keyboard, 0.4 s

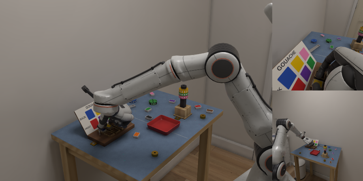R -143 706 1185, -38 86 33, 65 -1 76, 6, tips 25 45 155, 26 82 157, 9 64 89, -14 61 79, -31 59 72. Camera 739, -1 42 91, 100 3 0

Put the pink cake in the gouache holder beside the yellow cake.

> d12 r16 w19 k1 e2 l1 z17 thumb -1 -10 -1 index -2 14 -1 middle 0 -2 12 ring 0 -3 11 little 1 -3 8
